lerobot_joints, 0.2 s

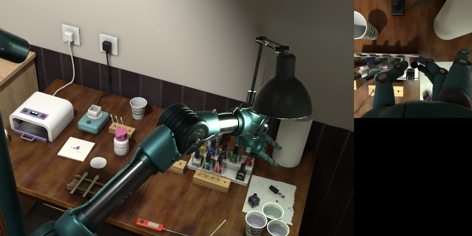R joints -14 55 64 -17 39 70, 787 276 109, 28 31 -91, 74 -67 0, 20, tips 0 -20 144, 35 98 133, 12 18 147, -12 18 146, -35 102 130. Camera -64 -776 1299, 36 69 -63, 91 -41 6
{"j1.pos": -14.1, "j2.pos": 54.6, "j3.pos": 63.8, "j4.pos": -17.2, "j5.pos": 39.2, "j6.pos": 69.8, "grip.pos": 16, "thumb_x.pos": 0.0, "thumb_y.pos": -20.4, "thumb_z.pos": 144.0, "index_x.pos": 34.5, "index_y.pos": 97.8, "index_z.pos": 133.4, "middle_x.pos": 11.5, "middle_y.pos": 18.1, "middle_z.pos": 146.6, "ring_x.pos": -11.5, "ring_y.pos": 18.4, "ring_z.pos": 146.3, "little_x.pos": -34.5, "little_y.pos": 101.9, "little_z.pos": 129.9}

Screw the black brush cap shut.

{"j1.pos": -10.5, "j2.pos": 59.3, "j3.pos": 54.1, "j4.pos": -30.9, "j5.pos": 47.1, "j6.pos": 61.2, "grip.pos": 16, "thumb_x.pos": 0.0, "thumb_y.pos": -20.5, "thumb_z.pos": 144.0, "index_x.pos": 34.5, "index_y.pos": 101.3, "index_z.pos": 129.8, "middle_x.pos": 11.5, "middle_y.pos": 18.1, "middle_z.pos": 146.6, "ring_x.pos": -11.5, "ring_y.pos": 18.5, "ring_z.pos": 146.2, "little_x.pos": -34.5, "little_y.pos": 102.1, "little_z.pos": 129.7}
